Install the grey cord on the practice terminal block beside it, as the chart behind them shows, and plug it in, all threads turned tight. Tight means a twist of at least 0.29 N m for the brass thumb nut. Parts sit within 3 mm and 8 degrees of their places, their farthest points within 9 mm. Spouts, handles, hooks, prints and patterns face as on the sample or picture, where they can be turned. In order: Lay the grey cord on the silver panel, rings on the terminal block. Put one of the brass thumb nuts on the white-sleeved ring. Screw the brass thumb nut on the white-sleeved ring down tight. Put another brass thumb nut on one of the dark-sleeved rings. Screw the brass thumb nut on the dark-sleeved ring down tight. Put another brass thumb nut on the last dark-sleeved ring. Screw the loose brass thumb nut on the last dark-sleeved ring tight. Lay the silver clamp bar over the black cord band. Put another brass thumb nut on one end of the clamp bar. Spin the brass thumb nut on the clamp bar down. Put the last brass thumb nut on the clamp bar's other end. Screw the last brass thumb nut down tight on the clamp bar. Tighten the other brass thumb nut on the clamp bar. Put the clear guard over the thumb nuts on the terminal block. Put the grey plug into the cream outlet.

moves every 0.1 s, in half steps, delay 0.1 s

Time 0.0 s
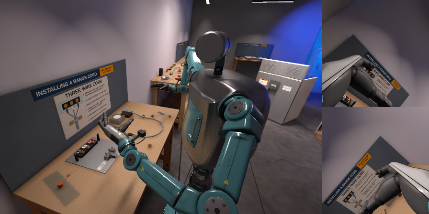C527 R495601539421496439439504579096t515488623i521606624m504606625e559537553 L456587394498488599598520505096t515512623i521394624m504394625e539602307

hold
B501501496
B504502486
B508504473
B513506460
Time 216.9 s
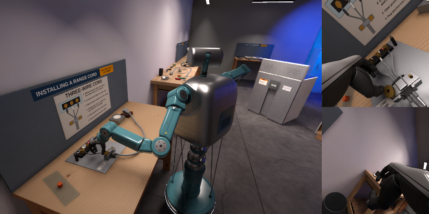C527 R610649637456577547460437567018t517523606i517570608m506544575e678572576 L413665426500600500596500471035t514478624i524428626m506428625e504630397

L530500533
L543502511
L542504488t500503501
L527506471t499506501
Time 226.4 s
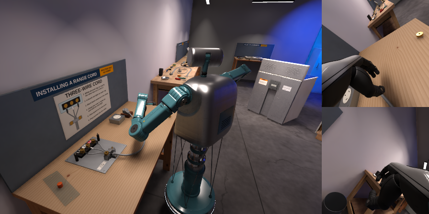C527 R610649637456577547460437567018t517523606i517570608m506544575e678572576 L473657528500600499517499401036t515479624i524428626m506428625e473636438

L629500571502536499500
L621500559501536498500
L613500553501534498500
L603502547500532500500
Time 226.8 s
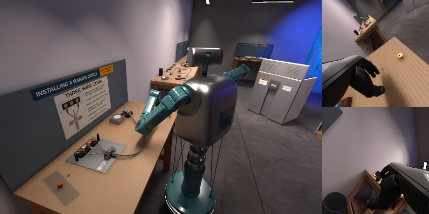C527 R610649637456577547460437567018t517523606i517570608m506544575e678572576 L500657544500600500492500400036t515479624i524428626m506428625e478643460

L592504544500532500500
L574514541502528499500
L557526538501522498500
L539540533499514498500
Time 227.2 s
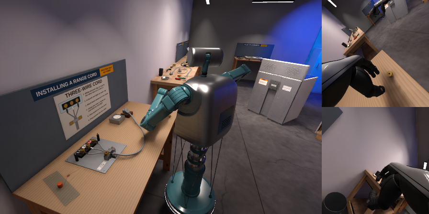C527 R610649637456577547460437567018t517523606i517570608m506544575e678572576 L520658554499600500469500405036t515479624i524428626m506428625e484644474

L527546528500508500500
L520544519502506499500
L514536513502504499500
L506520507
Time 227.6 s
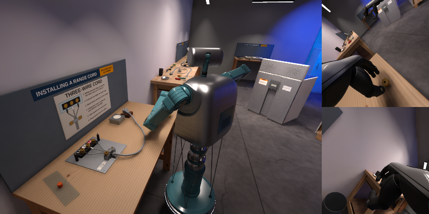C527 R610649637456577547460437567018t517523606i517570608m506544575e678572576 L527667560500600500462500408036t515479624i524428626m506428625e489646478

hold
L500500500
hold
L499502498
L499506498
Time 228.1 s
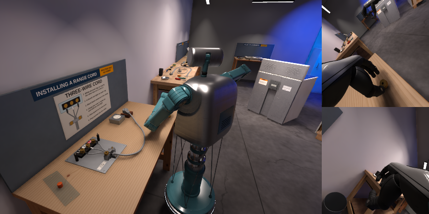C527 R610649637456577547460437567018t517523606i517570608m506544575e678572576 L528670560500600500461500408036t515479624i524428626m506428625e490647477

L498512499
L498518499
L499520498
L499522498
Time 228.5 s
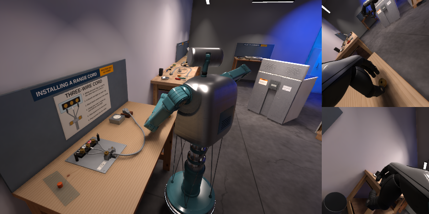C527 R610649637456577547460437567018t517523606i517570608m506544575e678572576 L527672560500600500461500408036t515479624i524428626m506428625e490647476

L500520500
L500518500
L500512500
L500508500
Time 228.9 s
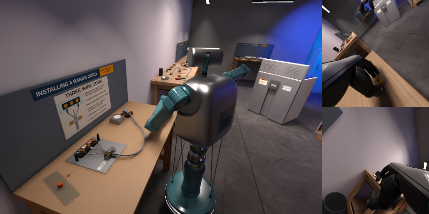C527 R610649637456577547460437567018t517523606i517570608m506544575e678572576 L527676560500600500461500408036t515479624i524428626m506428625e491648475

L500502500
hold
Lt500497500i500503500m500503500
Lt500495500i500506500m500505500
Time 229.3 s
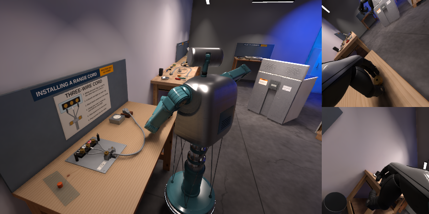C527 R610649637456577547460437567018t517523606i517570608m506544575e678572576 L527677560500600500461500408036t515479624i524428626m506428625e491648474

L500500500t500495500m500505500
Lt500495500i500506500m500505500
Lt500495500i500506500m500505500
Lt500495500i500506500m500505500
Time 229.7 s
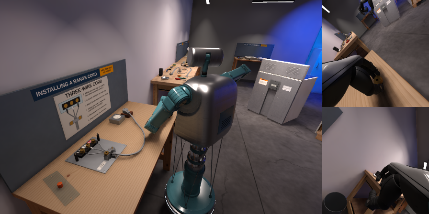C527 R610649637456577547460437567018t517523606i517570608m506544575e678572576 L527677560500600500461500408023t515473625i524435626m506434625e491648474

Lt500495500i500506500m500505500
Lt500501500i500501500m500505500
Lt501495498i499504498m500501499
Lt502488497i499506498m500503498
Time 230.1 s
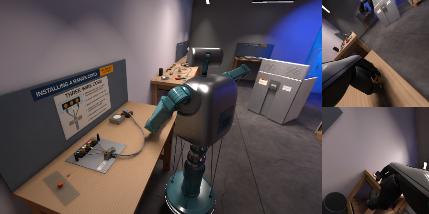C527 R610649637456577547460437567018t517523606i517570608m506544575e678572576 L527677560500600500461500408019t514473625i524438626m507439626e491648474

Lt502482495i499508497m500505497
Lt502482495i499509497
Li498510497m499506497
hold
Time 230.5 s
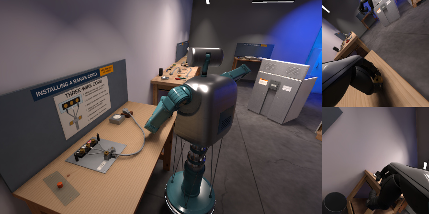C527 R610649637456577547460437567018t517523606i517570608m506544575e678572576 L527677560500600500461500408016t515470624i525438626m507438625e491648474

hold
L498486501m500506498
L496470499500496500500
L488450493500490500500
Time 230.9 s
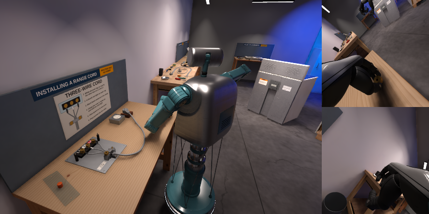C527 R610649637456577547460437567018t517523606i517570608m506544575e678572576 L527675560500600500461500408016t515470624i524438626m506439625e490648474

L479438485500482500500
L463430481500472500500
L448432478500466500500
L431446470498462501500
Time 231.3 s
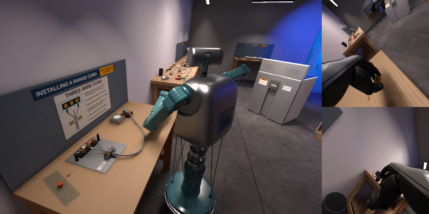C527 R610649637456577547460437567018t517523606i517570608m506544575e678572576 L521662557500600501476501403016t515470624i524438626m506439625e488647475

L420464461498460501500
L406482454500458500500
L393496454500458500500
L382502451500458500500
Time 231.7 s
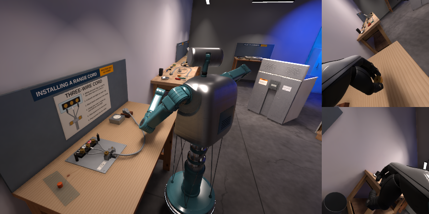C527 R610649637456577547460437567018t517523606i517570608m506544575e678572576 L503655549500600501506501400016t515470624i524438626m506439625e483645468

L376500444498460501500
L369500430498460501500
L365502414500458500500
L368502397500458500500
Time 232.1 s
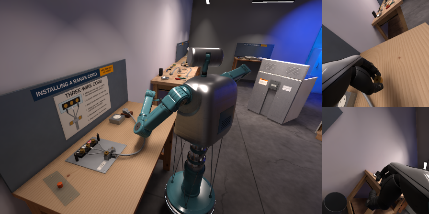C527 R610649637456577547460437567018t517523606i517570608m506544575e678572576 L476656536501600500535500406016t515470624i524438626m506439625e477642452

L374500380498458501500e499464382
L384500367499458502500e512458376
L396500357499458502500e526452374
L413500352498460501500e541456384
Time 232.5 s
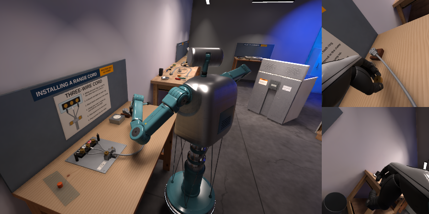C527 R610649637456577547460437567018t517523606i517570608m506544575e678572576 L450656510500600501562500421016t515470624i524438626m506439625e476634427

L428500352500460500500e560476404
L446502355498458501500e573498427
L460502362498458501500
L471500371498458501500
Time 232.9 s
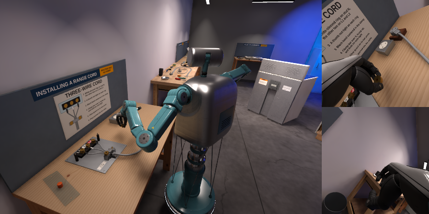C527 R610649637456577547460437567018t517523606i517570608m506544575e678572576 L436656480500600501582500443016t515470624i524438626m506439625e487628406

L478502379498456501500
L480504389498456501500
L481504397498458501500
L483508411498462499500
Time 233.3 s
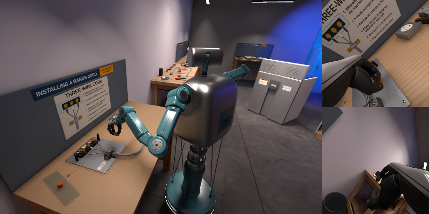C527 R610649637456577547460437567018t517523606i517570608m506544575e678572576 L430655455500600501595501470016t515470624i524438626m506439625e501631399

L487514427498468499500
L495522445498476499500
L502526462500482500500
L506526477500490500500
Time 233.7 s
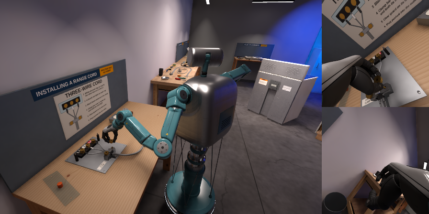C527 R610649637456577547460437567018t517523606i517570608m506544575e678572576 L428659441500600500600500491016t515470624i524438626m506439625e508634399

L507524488498494501500
hold
L502506499500500500500
hold
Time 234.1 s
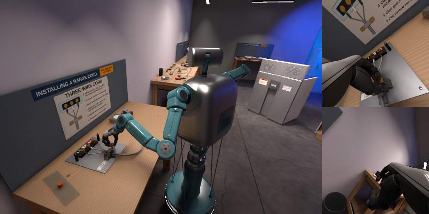C527 R610649637456577547460437567018t517523606i517570608m506544575e678572576 L429662439500600500600500495016t515470624i524438626m506439625e511635399

hold
L501500502
L501502502500502500500
L501504502500508500500
L501508502500514500500
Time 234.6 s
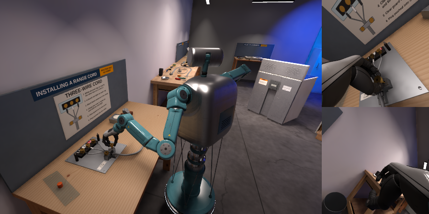C527 R610649637456577547460437567018t517523606i517570608m506544575e678572576 L429663439500600500600500494016t515470624i524438626m506439625e512635399

L501508502500520500500
L500506500500526500500
L500508500500532500500
L499508498500534500500
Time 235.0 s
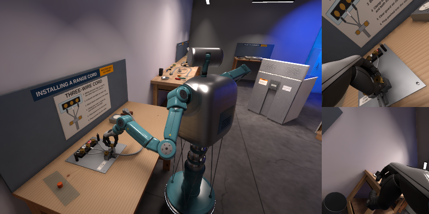C527 R610649637456577547460437567018t517523606i517570608m506544575e678572576 L429664439500600500598500480016t515470624i524438626m506439625e513634397

L499506498500532500500
L500504500500530500500
L500504500500528500500
L500504500500522500500
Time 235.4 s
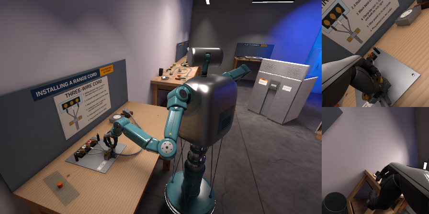C527 R610649637456577547460437567018t517523606i517570608m506544575e678572576 L429666439500600500591500458016t515470624i524438626m506439625e513630395

hold
L502500499500504500500
hold
hold
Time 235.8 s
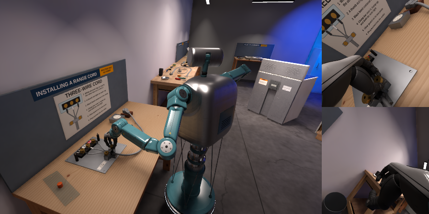C527 R610649637456577547460437567018t517523606i517570608m506544575e678572576 L429666439500600500586500449016t515470624i524438626m506439625e512629394

L501500498499544498500t502481494i498512496m500507497
L501502498499590498500t502475491i497515494m499510496
L499502498500612500500i497516494
L499500498502606499500t502481494i497512496m500508497
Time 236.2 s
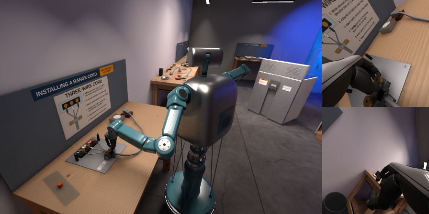C527 R610649637456577547460437567018t517523606i517570608m506544575e678572576 L429666439500600500566499425016t515469624i525438626m506438625e508624392

L498498499502568499500t500494498i499504499m501503499
L499496498t500501500i500499500m501499500
L499498498500498500500t499502500i500499500m500498500
L499498498500484500500t499502500i500499500m500498500
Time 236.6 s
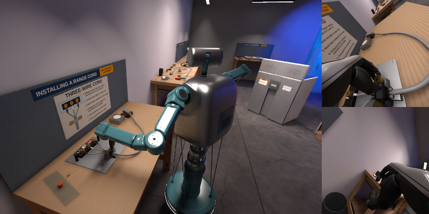C527 R610649637456577547460437567018t517523606i517570608m506544575e678572576 L429666439500600501522500402017t516469624i525437626m506438625e498620393

L502498499498456501500t499503500i500499500m500498500
L502500499498426501500t499506500i500494500m500495500
L502500499500412500500t500508500i499490499m500492500
L501498502501408502500t500506500i499493499
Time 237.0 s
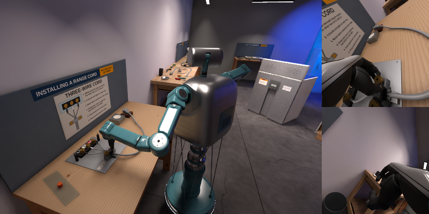C527 R610649637456577547460437567018t517523606i517570608m506544575e678572576 L429666439500600499550499413024t515473624i525434626m506434625e504622391

L501500502501408502500i499497499e539536514
L501500502502414501500
L498498501502444499500i500501500
L498498501500478500500
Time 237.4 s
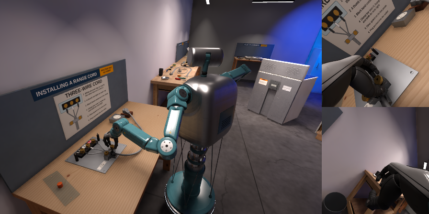C527 R610649637456577547460437567018t517523606i517570608m506544575e678572576 L429666439500600500592500461036t515479624i524427625m506428626e513628393

hold
hold
L487502504500500500500
L473504506
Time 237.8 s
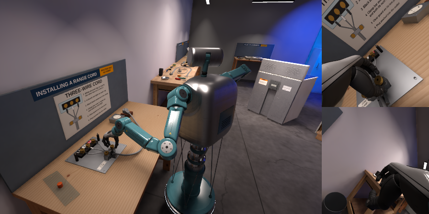C527 R610649637456577547460437567018t517523606i517570608m506544575e678572576 L429666439500600500595500470036t515479624i524428625m506427626e513630394

L471502494
L475498480t500498500
L468498484t499494500
L458496500t499493499
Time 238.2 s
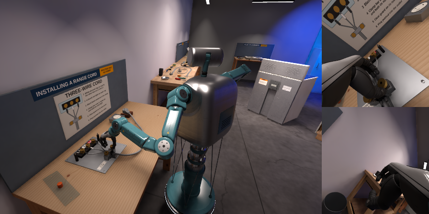C527 R610649637456577547460437567018t517523606i517570608m506544575e678572576 L424666438500600500596500471041t516484625i524428625m506427626e509629395

L461498524t500492499
L476498540
L506500542t501498500
L532500532t501501500
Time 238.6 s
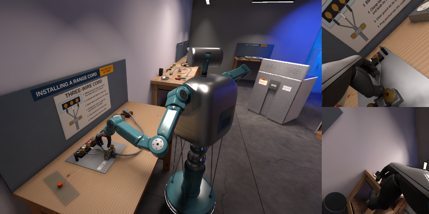C527 R610649637456577547460437567018t517523606i517570608m506544575e678572576 L417666442500600500595500470034t515477624i524428625m506427626e501628397

L543502511t500502500
L540502488t500503500
L525504472
L508504464t498505501
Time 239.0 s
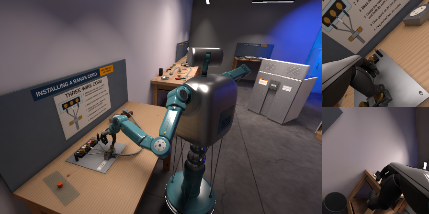C527 R610649637456577547460437567018t517523606i517570608m506544575e678572576 L424666445499600500596501470032t517475624i524428625m506427626e506630396

L491502461t495505501
L479502462t492503501
L466500477t490498500
L458498498t493495499
